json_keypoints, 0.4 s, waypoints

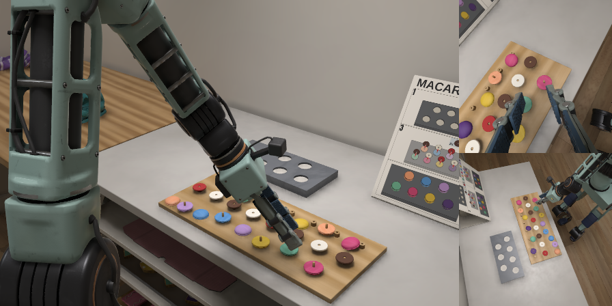R 446 -112 892, 27 -47 -84, -88 -48 -1, 43. Camera -259 -383 1421, 78 43 -44, 47 -88 -3
{"arm": {"points": [413.8, -55.2, 992.7, 473.3, -97.0, 892.2, 418.2, -127.2, 891.8]}}

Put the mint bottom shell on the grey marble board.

{"arm": {"points": [423.3, -53.2, 991.7, 487.1, -88.0, 891.2, 435.8, -124.2, 890.8]}}
